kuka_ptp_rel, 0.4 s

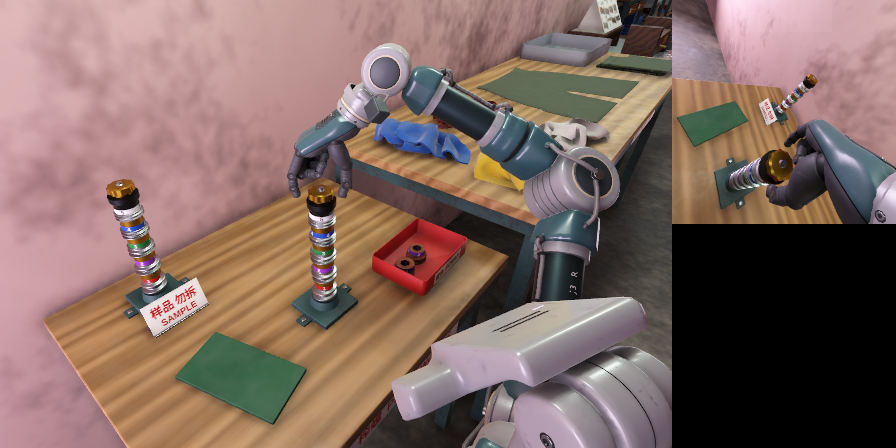R joints -15 126 45 84 133 -80 -12, 478 -279 272, 0 -1 -100, 83 56 -1, 41, tips 15 10 124, 14 89 125, 7 44 74, -10 40 66, -21 39 60. Torso joints 339. Camera 95 197 619, 49 -66 -56, -81 -59 -1

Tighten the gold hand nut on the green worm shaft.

PTP_REL {A1 -0.30, A2 0.20, A3 0.05, A4 -0.17, A5 -0.03, A6 0.23, A7 -0.21}
GRIP(33.0)
SET_thumb({thumb_x 0.0, thumb_y 3.8, thumb_z 0.0})
SET_index({index_x 0.6, index_y -6.9, index_z 0.2})
